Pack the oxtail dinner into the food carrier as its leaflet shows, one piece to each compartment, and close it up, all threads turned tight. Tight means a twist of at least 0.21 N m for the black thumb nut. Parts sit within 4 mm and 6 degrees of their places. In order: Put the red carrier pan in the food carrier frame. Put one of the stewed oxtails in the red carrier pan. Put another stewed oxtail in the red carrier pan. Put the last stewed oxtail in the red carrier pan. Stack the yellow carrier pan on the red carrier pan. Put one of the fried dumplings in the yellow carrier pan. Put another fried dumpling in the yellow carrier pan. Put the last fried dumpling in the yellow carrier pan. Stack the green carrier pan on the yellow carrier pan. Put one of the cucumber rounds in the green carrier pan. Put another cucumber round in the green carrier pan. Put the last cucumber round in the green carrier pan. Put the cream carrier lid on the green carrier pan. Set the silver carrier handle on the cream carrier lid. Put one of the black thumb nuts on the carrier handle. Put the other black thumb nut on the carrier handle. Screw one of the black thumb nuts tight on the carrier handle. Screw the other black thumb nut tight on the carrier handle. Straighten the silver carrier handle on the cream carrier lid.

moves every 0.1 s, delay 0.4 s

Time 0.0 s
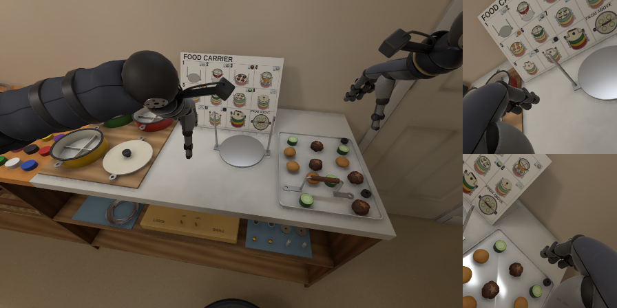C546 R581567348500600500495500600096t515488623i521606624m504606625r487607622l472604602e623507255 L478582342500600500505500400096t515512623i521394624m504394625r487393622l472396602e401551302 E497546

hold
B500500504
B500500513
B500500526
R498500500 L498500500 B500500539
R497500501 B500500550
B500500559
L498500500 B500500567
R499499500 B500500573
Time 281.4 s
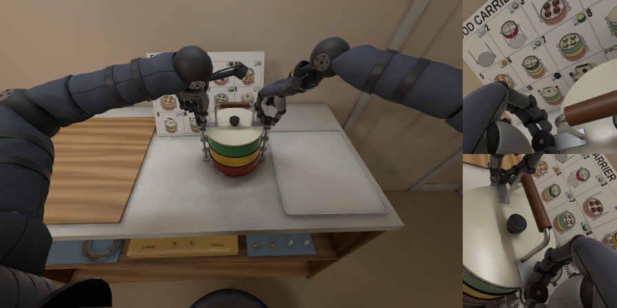C547 R530590364500600499428500569018t515528624i523560624m508564624r490540561l479539555e603542292 L481591366499600499528500404017t517474624i524444623m506441623r490460562l479461556e410556322 E512548

R502500504501534499500t507530487i499495498m499480491r500501499l500501499e479483505 L497499503500533499500t486475491m501508496e483500487
R503499503501520499500i499497499m499480491l500501499e487490503 L498499503501519499500t489475491i499514495m501510496r500499498l500499499
Rt503526489i499495499m499476489r500501499 Lt487479493i499513496m501508497r500499499l500499499
R506500500t498514493i499493498m499483493r499501499l500501499 L499499502t485482495i499512497m500506498
Rt496508497i499491497m500486495r499501499 Lt483485497i498509498m500503499r500499499l500499499
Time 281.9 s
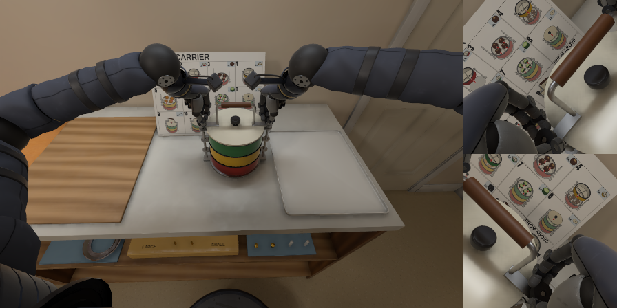C547 R530590364499600499486501599014t512531623i523555622m506566625r490541557l479540552e598530292 L481590366499600499462499407011t530469623i522441624m505445622r490460558l479460553e398557314 E512548

R503499497500501500500t497503500i499492498m502493498 Lt483489498i499508498m501502499r500499499
Rt497499501i499493498m501498500r500501499 Lt483492499i499506498m501501500r500499499
R502500496500498500500t497497502i499493498m500499500r500501500 L500500499499499500500t485493498i499505498m501501499
R506500492500494500500t496489504i500500499m500506501r500500503l500500502 L505500497499494500500t484498499i499499499m500495500r500500503l500501501
R509500489499486499500t495476506i500509500m500515502r500499504l501497505 L506500496500487501500t487505501i500490500m500489501r500502508l501502506
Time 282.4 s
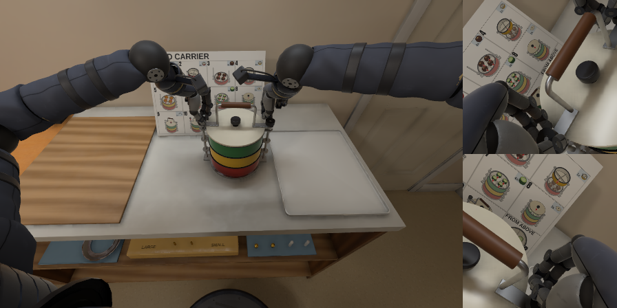C547 R530590365500600500503500600000t520551617i523557624m505552621r490542556l478542551e594528293 L481590366500600501448501415009t533468623i524441625m505446623r490459557l478458551e396557311 E512548

R508500491499476499500t494470507i500512500m500518502r500499506l501498506 L504500496500478501500t488508501i501486501m500487501r500501506l501502505
R505500494500468500500t492465508m500513502r500499504l500499504 L502500497500472501500t490510501m500489500
R504502495500465500500t491464506l500500502e518517494 L502499498500470500500t494506500i500495500m500494499r500500502l500500502
R505503495499464500500t490462505r500500502l500500502e513519497 L502498498500469500500t498502500
R505504495499464500500t489460504r500500502 L501498498500468501500i499501499m501500500r500500502l500500502
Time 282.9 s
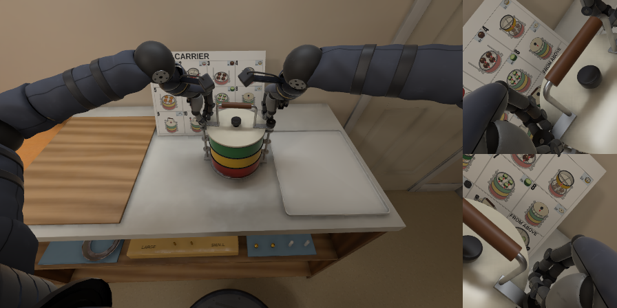C548 R531590363500600500492500600000t522552617i524562625m506559623r490542558l478541553e599529290 L483590365500600500456500410016t525470623i523439625m506438625r490459559l478459553e399557313 E512548

R507505496500469500500t489458503r500500502l501500502 L502499498500473501500i498504499m500502500r500500502l500500502e521495513
R509506496500483500500t489459503 L503499498500486501500i498505499
Rt489460502r500499501 L504499499
Rt489460501r500499501 Li500504499l500501501
R511510498t490460501 Li500504500
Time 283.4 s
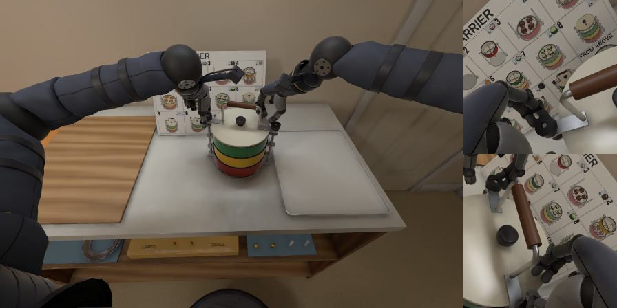C547 R531588363500600500435500576019t519537620i524572625m506572625r490542564l478539558e606537289 L484590365501600500511500401039t515479624i525424626m506426625r490459564l479460558e409556320 E512548

Rt490461501r500499501
hold
Rt490464500 L506499499
R512512498499499498500t490466500 L507499500i500499500
Rt490467500
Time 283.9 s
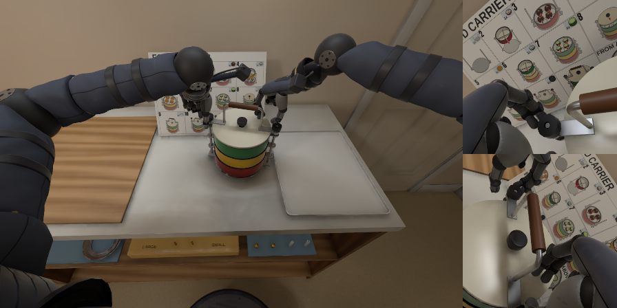C547 R531588363499600500425499566027t517529621i524572625m506572625r490541565l479539559e607541290 L484591365500600500524500403035t515479624i523429625m506428625r490459566l478461560e413555322 E512548

Rt490469500 Li501499500
Rt490470500 Li501499500
Rt490471501 L504499499
Rt490471501
Rt490472502 Li500502500
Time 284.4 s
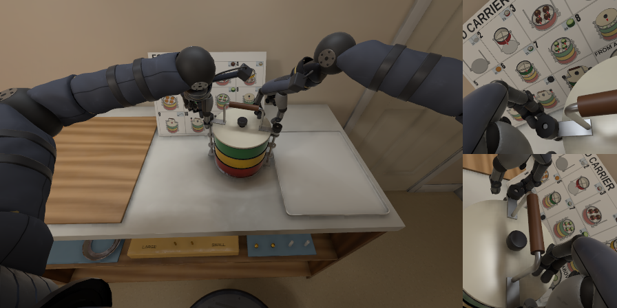C547 R531587363499600500425499566028t517529622i524572625m506572625r490540566l479539559e606541290 L485591365500600500523500403035t515479624i523429625m506428625r490459566l478461560e413555322 E512548

Rt494475503i500497500m500496500 Lt500496500i500501500m500503500
Rt497491504i500489500m500489500 Lt500488500m500511500
Rt497495504i500489500 Lt500491500m500508500
Rt497497504i500495500m500495500 Lt501493498i499509498m500501499r500500499l501500499
Rt497489504i500499500m500498499 Lt502483493i498519497m500506496r500500497l501500497
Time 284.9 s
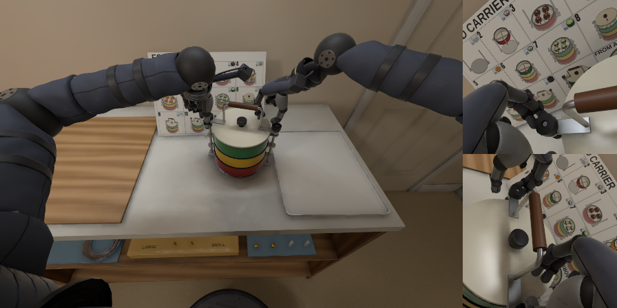C547 R531588363499600500424499566025t517532620i524572625m506572625r490540566l479539559e606541290 L485591365500600500523500403037t515479624i524425626m506428625r490459566l478461560e413555322 E512548

Rt498501500i499492497m500491496r500501498l500500499 Lt504470485i498526493m499514492
Rt499514494i498484494m499484493r500500497l500500497 Lt504471485i498527493m499515493r500500497l501500497
Rt500520490i497482493m499484492r500500497 Lt504474486i498529491m500515494r500500497l501499497
Rt500515493i498488496m500492496r500500497l501500497 Lt504474486i497530491m500507498
Rt497485507i500505502m501512506r500500502l500500502 Lt505473485i497532490m500502501r500500497l500500498
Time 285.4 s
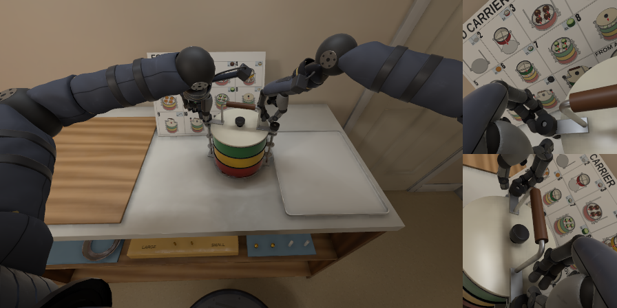C547 R532588362500600500424500566004t519543620i524562625m506561625r490540566l479539559e606541290 L484591365500600500524500403015t516461621i523425626m506436623r490459564l479461558e413555322 E512548

R502500499500502500500t497483507i501505502r500500502l500500502 L506498499500504499500t505472485i496533490m500502501l500500498
R502501499500515500500t497483506r500501503 L505498499500517499500t506471484i496534489m500503500r499499497l500500498
R503502498500528500500t497482505r500500502l500500502 L505499498500532500500t506473485l500499498
R504503497500534500500t498481505 L505499497500539500500t505476487i499530491m500501500
R503503497500536500500t499480505e489476499 L506499497500541500500t503480490i500529492m501498502r500499498l500499499
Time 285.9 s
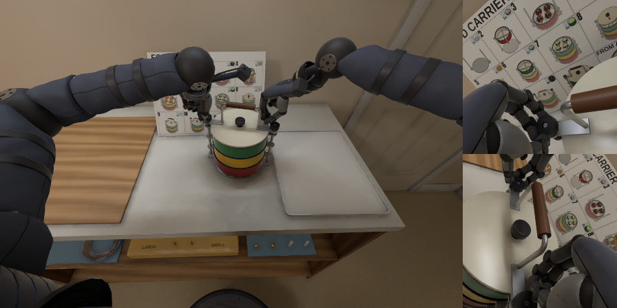C547 R532590362500600500425500566000t517548619i523558625m506552622r490540564l479539557e607541290 L484591365499600500524500403006t515458620i524426626m505447620r491460560l479460554e413555322 E512548

R503504497499536500500t500479505 L507500496500542499500t500482491i501529492m501495502l500499499e479502485
R504503496500536500500t501480504 L509501494499540499500t498486494i501529493m500502499r500499499
R503502496500536500500t501482503 L509501492499526499500t499487494i502527494m500503498r500499499
R503501496500533500500t500487502e475487508 Lt502489495i501520495m500503498
R504499498501521500500t499497501 L507499495500504500500t503492497m500504499
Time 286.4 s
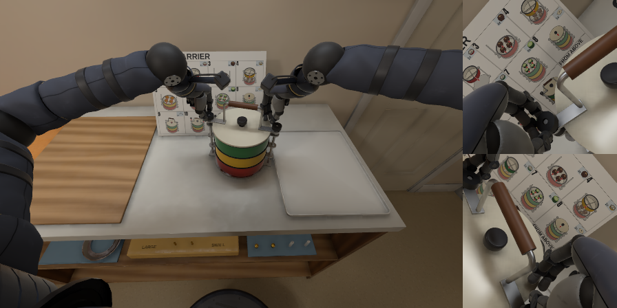C548 R532589363500600500469500595006t514539623i524560626m506560625r490540566l478539560e604531288 L483590366499600501468501405006t520456620i520423627m506447622r490458557l478459551e403557315 E512548

Rt498502500 Lt501499501i500502500m500502500
R501500499500501499500t498505499 Lt501503502i501500501m500501501
Rt497507499 Lt501505503i501499501m500500501
Rt497508499 Lt501507503i501499501
R502499497500499500500t497505498i500505500m500505500 L504501495499500500500t501507503m500500501r500500501
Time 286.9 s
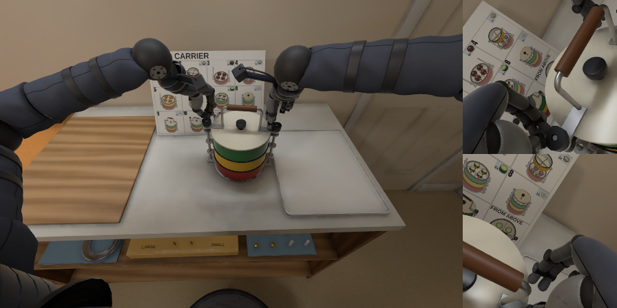C547 R532590362499600500520500598024t516521627i524560626m506560625r490540566l478539560e594524292 L484590365500600501441500419000t515450618i522446622m506445622r490457556l478459551e398557312 E512548

R508499487500495500500t497497498i500511500m500512500 L507501490499495500500t501512504i500496501m500496501r500501502l500501501
R513499479500489500500t497495498 L509501486499490500500t502520505i501490501m501489501r500502506l501501503
R513499482500481500500t495491498 L509502486499481501500t503526505i500486501m501486501r500503506l501502507
R508499491500473501500t495494499e525508488 L507502489500473501500t505527504i500489500m500489500r500501507l500501505
R503499497500469501500t500499500e520510491 L505502493500469500500t509526504i500494500m500494500
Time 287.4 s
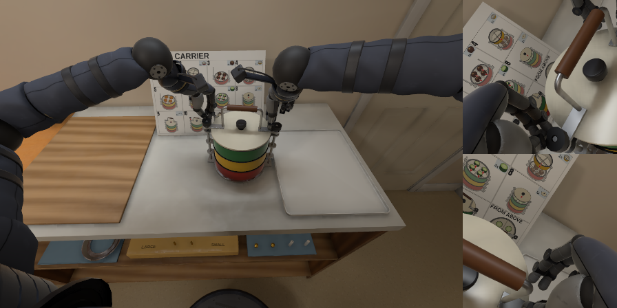C548 R533590361500600499519501598021t516527625i524563626m506563625r490540566l478539560e593524291 L484589365500600501442501418000t513451620i523443624m506444624r490458556l478459551e398557312 E512548

R500499500500469501500t502501501 L503503496499468500500t513523503r500499503l500500502
R500500499500469501500t502502501 L504503496499467500500t516521503
R502499499501470500500 L506503495500469500500t519521503
R503499498501470500500 L508502494500481500500t521520503l500500501
R503500498500471501500 Lt524519502
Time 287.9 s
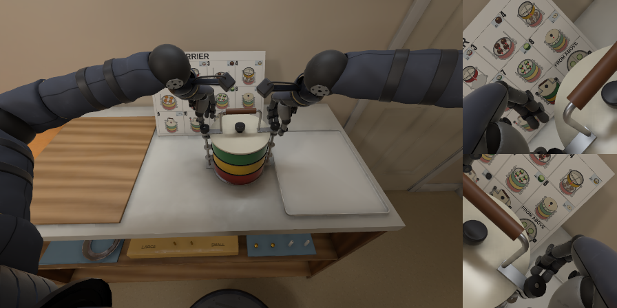C547 R536590356500600499476501597037t513520624i524572626m506572625r490540566l478539560e605527285 L485589363500600501482501402027t505470622i524429625m506429625r490460565l478461557e403556316 E512548

R503500499500482501500 L505503496500498501500t515517501
R500500500500493500500 L499500500t496496500
L497500500500499500500t489488500
Rm500498500 Lt488487500
Rm500498500
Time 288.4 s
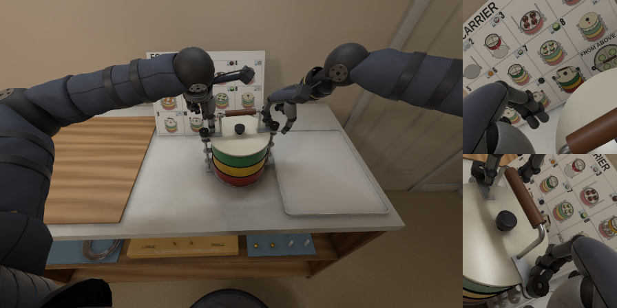C547 R535590356499600500430500571036t515521624i524573626m506574626r490540566l478539560e610537285 L486590362500600500516500401047t526491624i524429625m506428625r490459566l478461559e411555322 E512548

Lt495496500
L498500500t497498500
R499500498 L496500499t497498500
Rm500497499 L496500499
hold
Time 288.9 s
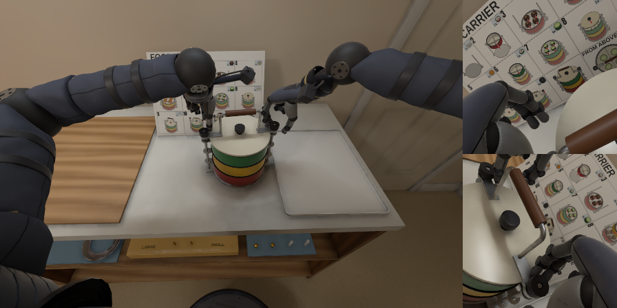C547 R535590356500600500428500569036t515521624i524572626m506573626r490540566l478539560e611538285 L486590362500600500517500402035t516479625i524429625m506428625r490459566l478461559e412555322 E512548

Lt496501499
Lt496502499
hold
Rt500508500i500492500m500499500 Lt497494500i500507500m500507500
Rt500504500i499497500m500498500 Lt498499500i500502500m500502500
Rt501515496i499492498m500492497r500501498l501500498 Lt500486497i499508498m500507498r500500498l501500499
Rt503527490i498486495m500484494r500500497l501500497 Lt503471489i498515495m499514494r500500497l501500497
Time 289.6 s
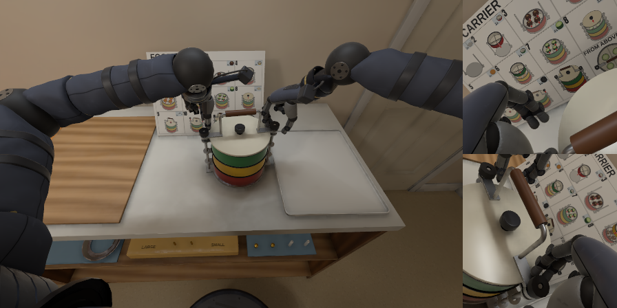C547 R535590356500600500428500569036t515521624i524572626m506573625r490540566l478539560e611538285 L485590362500600500518500402032t517476624i524429625m506428625r490459566l478461559e411555321 E512548

Rt505536482i497479492m500479491r500500497 Lt505461481i497521492m499520491
Rt504530485r500500497l500500497 Lt504472485i498516494m499516493r500500497l501500497
Rt503530485i497480493m499477491r500500497 Lt498517508i501496503m501495505r500500503l500500503
Rr500500497l501501498 Li502495503
Rt501529485r500500497l501501498 Lt498515506i501494502
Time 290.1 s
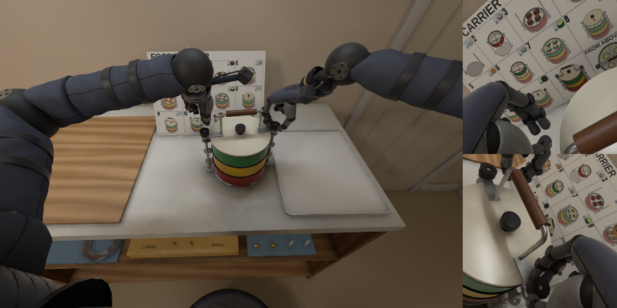C547 R535590356500600499428500569018t516535622i524566625m506570624r490540564l479539557e611538285 L485590362500600500517500402000t517453618i522443622m506442621r490459564l479461557e411555321 E512548

Ri497483494l500501498 Lt499508502i501499501
R503499499500507500500r500501497l500500498e499491498 L501500499500507500500t500503501m500499501e494497497
R503499499500521500500 L501500499500522500500i500502500
R503499500500532499500t501531484i497481493m502474489l500501498 L500499499500534500500
R504499500500537499500 L500499499500539500500
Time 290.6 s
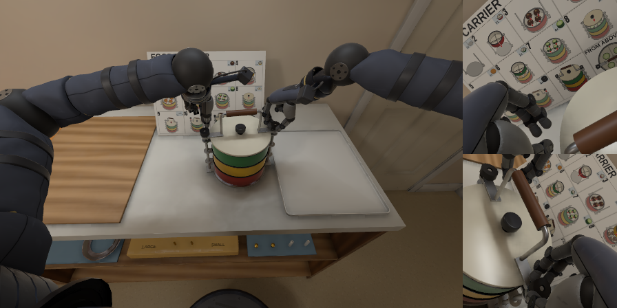C547 R535590356500600500428500569014t518537621i524563624m503569625r490540560l479540554e611538285 L485590362500600500517500402011t515464623i524437625m507440625r490460566l479461560e411555321 E512548

R505500501500538500500t505532483i497483494m499472488r499501499 L501499500500540500500
R506500500500538500500e480479506 L502500500500539500500
R508499500500538499500t510532484i497489496r499501499e476481508 L502499500501531499500
R510500501500539499500t513530486i498492497m499472488r500502499e474485509 L503500500501516499500
R510499501500532499500t515529487i499496499m500474489e478490508 L503499500
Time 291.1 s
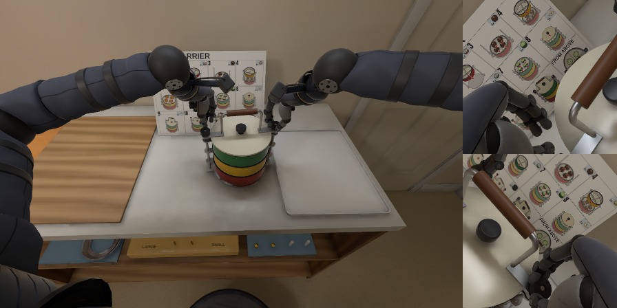C547 R535590356500600500466500594013t511537621i524559624m510571626r490541557l478541551e609529284 L486590361499600499467499406013t515467624i524439625m507439626r490460566l479461560e403556316 E512548

R506499501500518499500t517527488i499500500m499475490
Rt518524490i499502501m497476491
Rt519522491i499504501m496477491
R507500501t512518492i500504501m497478491
R507500499499502500500t498511495i499494498m499480493
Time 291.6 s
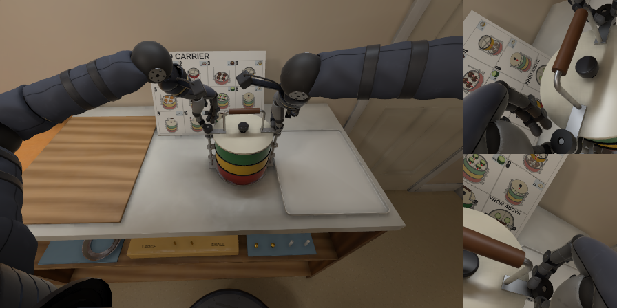C547 R535590356499600500524500597010t505537621i523553622m509572626r490543556l478542551e597521289 L485590362500600500436500423013t515467624i524439625m507439626r490460566l479461560e397558312 E512548

Rt495502500i499491497m500486495
Rt495501501m500489496 L501498496
Rt495500501i499492497m499490496 L502498496
Rt495497502i499493498m499491497
Rt495494504i500494499m500493498
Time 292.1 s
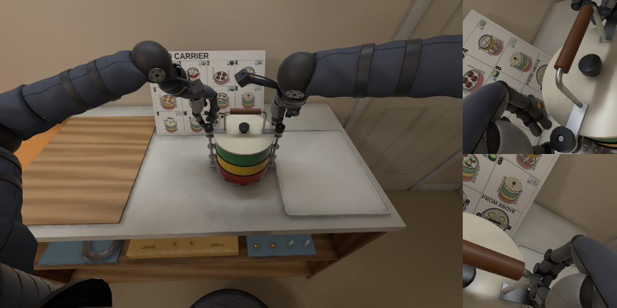C548 R535590356500600500527500596000t523552616i523558624m506562624r490543556l478542551e595521289 L485590362500600500436500423013t515467624i524439625m507439626r490460566l479461560e397558311 E512548

Rt494492504i500495499m500494498
Rt494489505i500497499m500495498 Lt502499500
R503500495500498500500t494488504i499497499m500496498 L503499493500498500500t502508500i500493500m500492500
R508500492500493500500t494482505i500503499m500501499r500498504l500500502 L507498483500494500500t502514500i500489500m500489500
R510500490500485500500t493474506i500509500m500508500r500496505l501498507 L509498479500485500500t503515500e505494504
R509501492500475500500t492472506i500512500m500510500r500498509l501498505 L507498486500473501500t503511500e512492510
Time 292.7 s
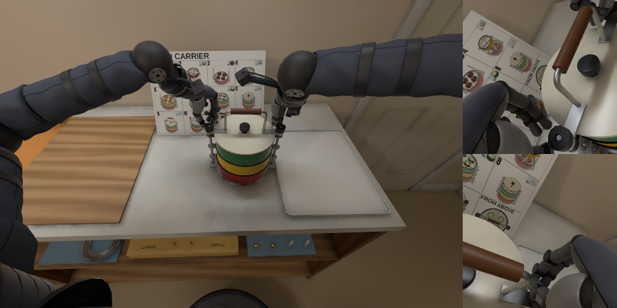C548 R535590356500600500527500596000t522551618i524559625m506562626r490543556l478542551e595521289 L486590361500600500436500423013t514467624i524439625m507439626r490460566l479461560e397558312 E512548

R507502494499467500500t490469506m500508500l500499503 L504499495500465501500t500501500
R506503498499464500500t488474503i500504500r500501503l500500502 L502500499500462500500t499497500
R502500501500464501500t495489500r500500502e520514491 L501501501500461500500
R499500501501464500500t500501500l500500502 L499500500500461500500m499502499
R498499500501464500500t502506500e508511498 L499499499500469501500t500499500e527490514
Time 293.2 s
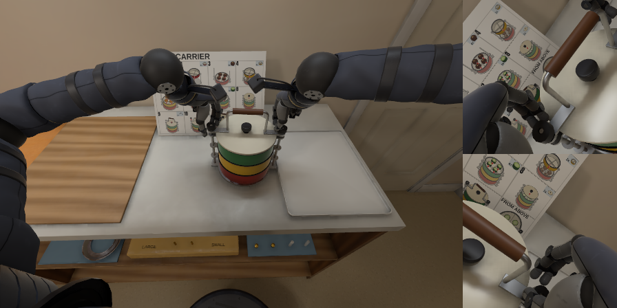C547 R537590355500600499499501600023t521532623i524570625m507570625r490540563l479540557e603523286 L488590356500600500461500408040t516483624i524428625m507427626r490460566l479461560e400556315 E512548

R500499500500464500500e508525502 L500500500500484501500
R501499500500471501500 L500500500
R501501500500485501500t501501500l501499501
hold
hold
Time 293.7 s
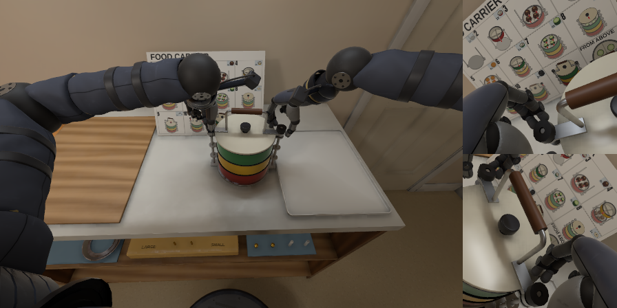C547 R538590354501600499437501578037t514520624i524572625m507572625r490540566l478540559e611531282 L488590356500600501524501403036t515479624i524428625m506429625r490460566l479461560e413553323 E512548

hold
hold
Li499501500
R500500500 L499501501
R500500500 L498501502
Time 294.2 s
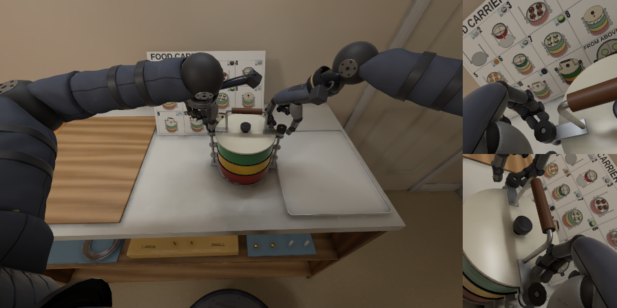C547 R538589355500600500423500564035t515521624i524572625m507572625r490540566l479539560e613538284 L488590356500600500525501403036t515479624i524428625m506429625r490460566l479461560e414552323 E512548

hold
hold
hold
Rt500508500i500492500m500492500 Lt500492500i500508500m500508500
Rt500512500i500489500m500489500 Lt500488500i500511500m500511500
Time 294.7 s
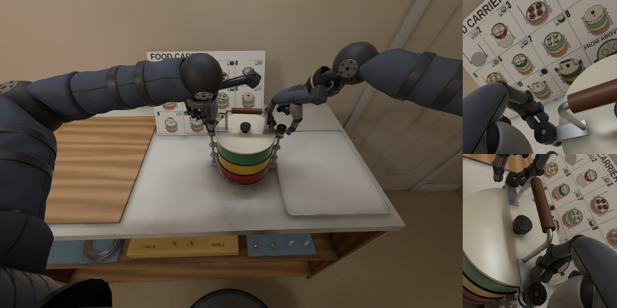C547 R538590355500600499423500564035t515521624i524572625m507572625r490540566l479539560e613538284 L487590357500600500525500403035t515479624i523429625m506429625r490460566l479461560e414552323 E512548

Rt500505499i500498499m500498499r500500499 Lt500497500i500501500m500501500
Rt502516495i499496498m499496497r500500497l500501498 Lt501488495i499506497m500503497r500500498l500500498
Rt503531487i498490495m499490494l500500497 L501500498499500500500t503474488i498514494m500510493r500500497
Rt505540481i498483494m499484493r500500497l501500497 L500500499t504464482i498520492m500516492l501500497
Rr500500497l501500497 Lt504472488i498519494m500513495r500500497
Rt505539481i498483494m499483493r500500497 Lt505470485i497520493m499514494r500500497l501499498
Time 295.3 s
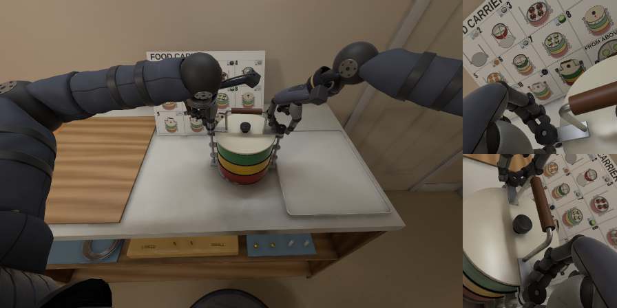C547 R538590355500600499423500564024t515526625i524565625m507565625r490540566l479539560e613538284 L487590357500600501525501403023t515471624i524432626m506434625r490460566l479461560e414552323 E512548

R498499501500508500500r500500497l500500498 L501499500500509500500i496520493l500500498
R498499501500522500500r500500497l500500498 L501499500500524500500t506466483i496525491m500517493r500500497l500500498
R498499501501532500500t505540480l500501498 L501499500500535499500i496526491l500500498e470501484
R498499501501536500500t507539481i496485494m501485493r500501497l500501498 L502499499500540499500t505466483m500515494r499500497l500499498
R499499502500537500500t510538482i496488495m501485493l500501498e483472502 L504499499500541499500t502465482i496528490l500499498
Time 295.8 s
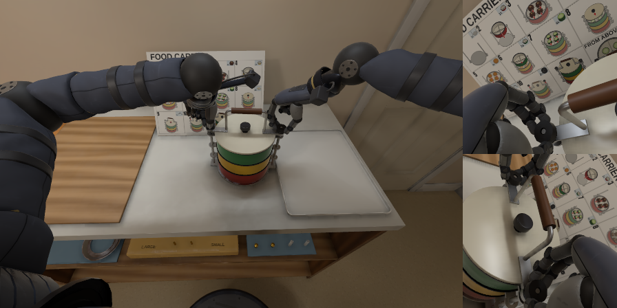C547 R538590354500600499424501565017t516530624i524561624m505562623r490540561l479539555e613538283 L487590356499600500524500403016t515466622i525432625m505437623r491460562l479460556e414553323 E512548

R500499502500537500500t514535484i497490496m501485493 L505499499500541499500t499466482i497530489m500510495r500499498l500499498
R502499502501537500500t518533486i498491497m500485494r499501499l500501499 L506499498500532499500t496468484m501507497
R502499501501538500500t520532487i498492497m499486494 L507498497501517499500t492469485i497526492m501503499r500499499l500499499
R501498500501530500500t523530488r500502499l500501499e476487510 L508498496500507499500t489471486i500530489m500501499r499499499l500499499
R501498500500515500500t525528490i498494498 Lt487473487i501527491m501500500
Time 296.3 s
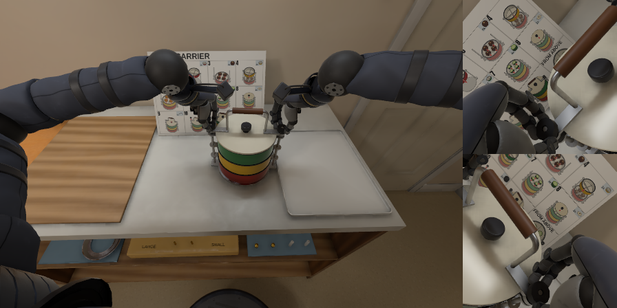C547 R538590354500600499473501596015t504531622i523559623m506563624r491541557l479540552e609527282 L486590357499600500461499408012t523464622i524430626m505445622r490460558l478459553e401554315 E512548

R501498499500505500500t528526491i498494498m499486494 Lt486475488i500524493m501499500r500498499
R500498499t528525491m500488495r499501500 Lt485476489i497525492m501499500
R499498500t526523492i497492497m500489495 L506499496t484479491i496521494
Rt514512498i498495499m500494498r500500499 Lt494489497i498511498
Rt499500500i500499500m499500500r501500500 Lt501499500i501500500m500501500r500501500
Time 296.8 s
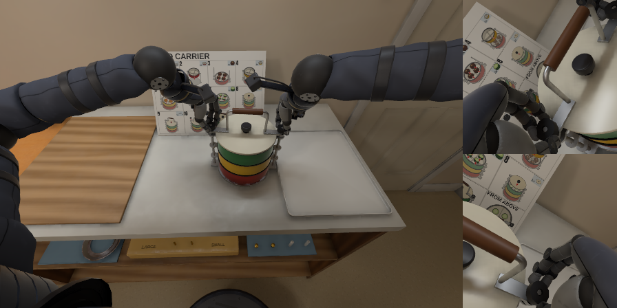C547 R539590354499600499519501598013t501533621i524559624m506563624r490543556l478542551e600520286 L487590357499600500443500418012t525465623i526430626m505445622r490458556l478458551e397555312 E512548

Rt500499500i500501500m500501500 Lt501501500i501499500m500499500
Rt501498500i500503500m500503500 Lt500502499i500497499m500498500
Rt503497500i500505500m500504500 Lt499503499i500497499m500496500
Rt507490501i500510500m500508500r500499502l500499501 Lt497509500i499494499m501488501r500501502l500501501
Rt512489502i500510501m501509501r499500504l500499503 Lt494511502m501483503r500501504l501503503
Rt513492502m501505501r499499504l501497504 Lt493509502i498500500m501482503l500501504
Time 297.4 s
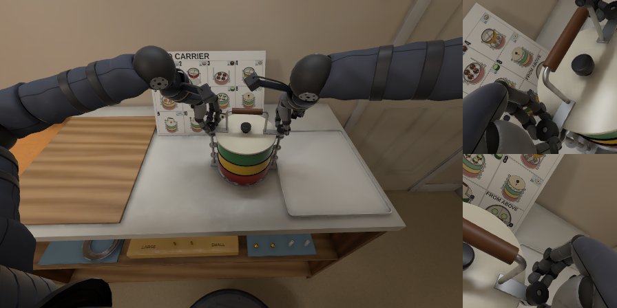C547 R538590354500600500519501598016t498531621i524560624m505564624r491543556l478542550e600520286 L487590357500600500443500418015t526467623i526429627m505444623r490458556l478458551e397555312 E512548

Rt508497502r500497504l501498506 Lt494505501i499503500m502486502r500501506l500501503
Rt504501501r500497504l500499503 Lt496502500i499503500m501497500l500499504
Rr500498503l500500503 Lt497501500m501504500r500501504l501501504
Rt501501500r500500502 Ll501501504
Rr500500502l501500502 Li500501500r500500502
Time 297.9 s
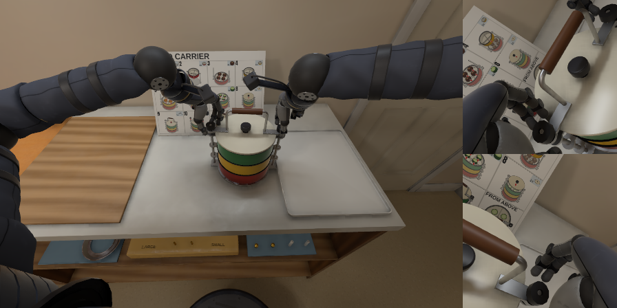C547 R538590355500600500520500598038t510520623i524572625m506574625r490542559l478540553e599520287 L487590356500600500442500419038t520478624i525423625m505427625r490459559l478460554e397555313 E512548

Rt501500500
Rr500500502l500500501
R500494500500499500500t501497500i499504500m500503500r500501501l500500501 L500493500t500503500i500497500m500497500
R500483500500497500500t500497500 L500482500500499500500
R504473498500496500500i500503500 L495471501
